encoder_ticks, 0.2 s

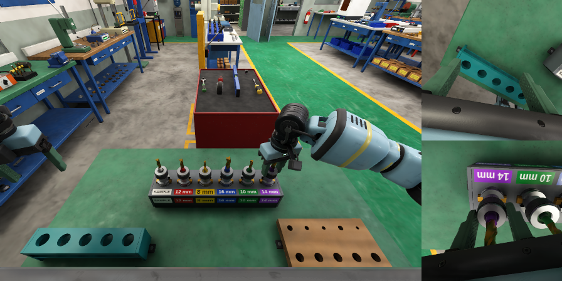R joints 77 42 -73 104 -104 96 44, 441 -205 149, 2 0 -100, -27 96 -1, 42. L joints 88 81 -70 114 -87 101 -127, 352 439 260, 1 1 -100, 35 -94 0, 90. Torso joints 519. Base. Head 0 42. Camera 92 0 600, 74 0 -67, 0 -100 0
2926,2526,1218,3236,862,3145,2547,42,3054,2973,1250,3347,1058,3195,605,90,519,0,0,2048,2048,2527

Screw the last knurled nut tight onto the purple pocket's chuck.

2903,2525,1247,3238,850,3156,2871,33,3055,2973,1251,3347,1058,3196,606,90,519,0,0,2048,2048,2527
